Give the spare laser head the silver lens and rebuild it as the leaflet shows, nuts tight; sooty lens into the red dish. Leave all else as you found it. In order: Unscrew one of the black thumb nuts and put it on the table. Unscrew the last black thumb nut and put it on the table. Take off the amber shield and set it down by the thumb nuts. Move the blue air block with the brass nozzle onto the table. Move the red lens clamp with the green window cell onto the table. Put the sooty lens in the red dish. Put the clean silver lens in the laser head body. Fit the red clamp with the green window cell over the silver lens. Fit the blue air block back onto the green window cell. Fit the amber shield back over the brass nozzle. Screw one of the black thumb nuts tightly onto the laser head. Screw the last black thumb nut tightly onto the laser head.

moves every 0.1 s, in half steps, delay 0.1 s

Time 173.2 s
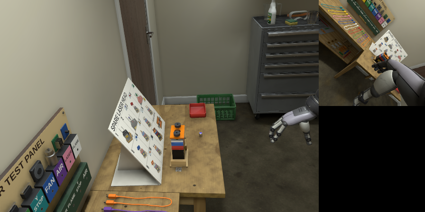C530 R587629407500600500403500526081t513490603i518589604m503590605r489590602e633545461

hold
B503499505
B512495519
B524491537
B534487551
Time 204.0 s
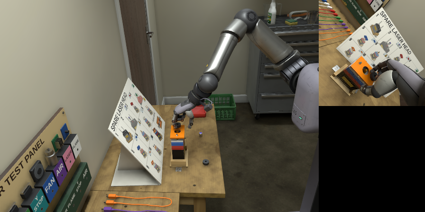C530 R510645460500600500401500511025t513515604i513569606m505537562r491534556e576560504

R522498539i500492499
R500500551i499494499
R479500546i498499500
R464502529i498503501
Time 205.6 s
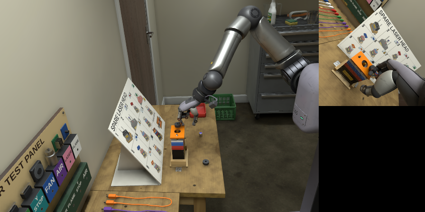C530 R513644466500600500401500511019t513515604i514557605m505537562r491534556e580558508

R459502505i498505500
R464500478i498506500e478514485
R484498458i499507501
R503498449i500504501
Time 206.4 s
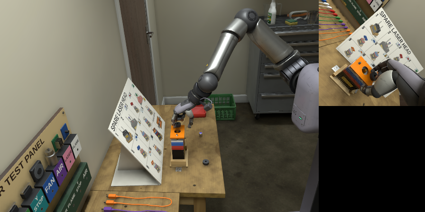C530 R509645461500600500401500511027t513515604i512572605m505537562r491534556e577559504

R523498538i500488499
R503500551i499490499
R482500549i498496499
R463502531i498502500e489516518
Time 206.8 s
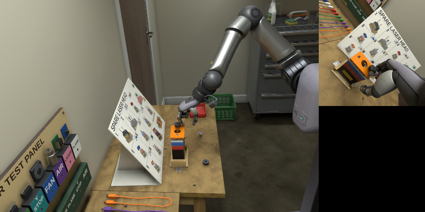C530 R513644466500600500401500511019t513515604i514556604m505537562r491534556e580558507

R455502500i498505501
R453500475i498506501
R468500470i499507501
R483498475i500506500
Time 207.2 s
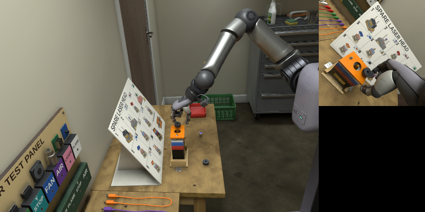C530 R506644467500600500401500512021t513515604i512561605m505537562r491534556e577560508

Ri500503500
Ri501501500
hold
Ri501499500
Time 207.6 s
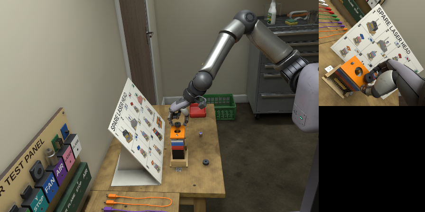C530 R504644465500600500401500511023t513515604i512565605m505537562r491534556e575561506

R508500491i500499500
R520500477
R533500471
R541498471
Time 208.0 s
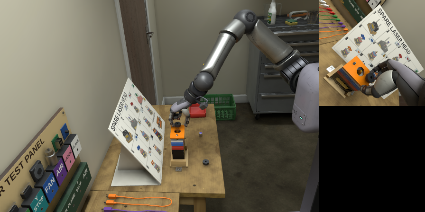C530 R506645463500600500401500511024t513515604i512566605m505537562r491534556e576560505

R545498487i500496500
R542498508i500493500
R530498530i500492500
R510500547i499493499
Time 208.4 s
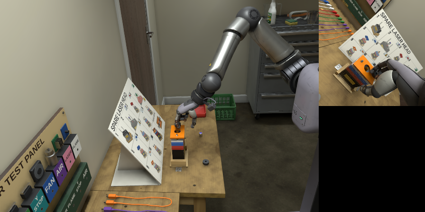C530 R512644461500600500401500510023t513515604i514566606m505537562r491534556e578558504

R489500550e507510534
R471500539
R459502518i498505501
R461502492i498507501
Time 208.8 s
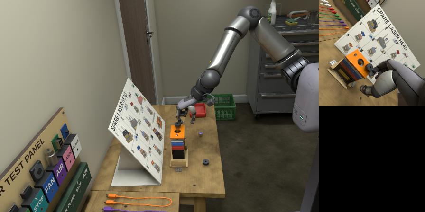C530 R511644468500600500401500511018t513515604i513556604m505537562r491534556e580558509

R472502469i499509501
R491500454i499508501
R511498450i500504500
R531498459i501499500
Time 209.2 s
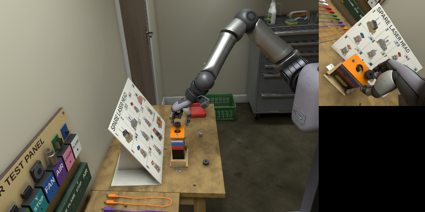C530 R507645464500600500401500512025t513515604i511569605m505537562r491534556e577560506

R542498481i502495500
R542498505i502492500
R531498529i501490500
R512500546i499489499e516502539
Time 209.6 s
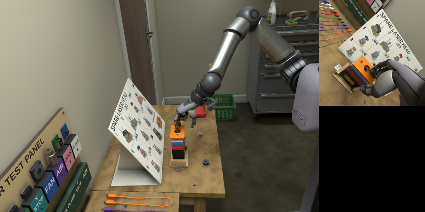C530 R512644461500600500401500510025t513515604i515570606m505537562r491534556e578558504

R491500553i499492499
R471502545i498499500
R459502520i498504501
R459502491i497506501
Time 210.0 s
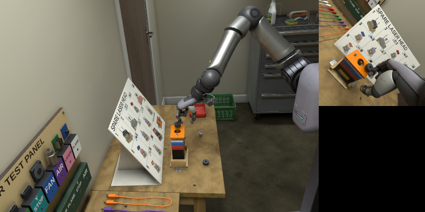C530 R511644468500600500401500511019t513515604i514556604m505537562r491534556e580558509

R473500467i498505500
R496498453i500504500
R517498453
R535498464
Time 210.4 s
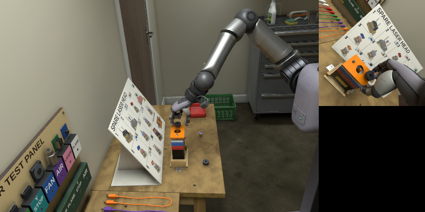C530 R506644464500600500401500511024t513516604i511567605m505537562r491534556e577560506

R541498477i501495500
R540498485
R513498488i500496500
R474500489i500499500e482514495
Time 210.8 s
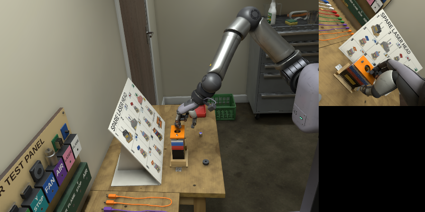C530 R512644460500600500401500511022t513515604i513564605m505537562r491534556e578557503

R447500504t500502500i500498500
R444498531t500507499i500494499m500500499r500500498
R462498545t500502500i500498500m500500501r500500499
R483496534t500499500i500501500m500500501r501500500
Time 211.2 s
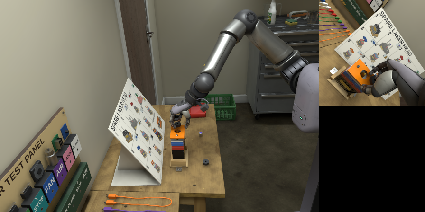C530 R505644462500600500401500511017t513519604i513560605m505537561r491534555e575560503

Rr500500501
hold
Rt500504500i500496500
hold
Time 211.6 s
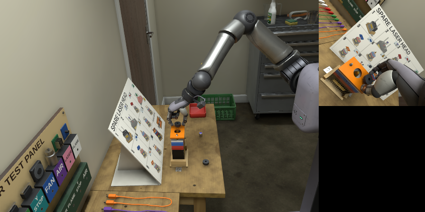C530 R503644465500600500401500511020t513517604i513562605m505537563r491534555e575561505

Ri500496500
Rt500503500i500496500
Rt500503500i500496500
Ri500496500
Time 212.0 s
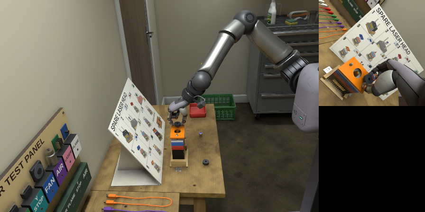C530 R503644465500600500401500511013t513521604i513557605m505537563r491534555e575561505

Rt500501500i500498500
Rt500505499i500495498m500500499r500500499
Rt500509498i501491497m500500497r500500497
Rt500511497i501490497
R501498499t501511497i502490497m500500497
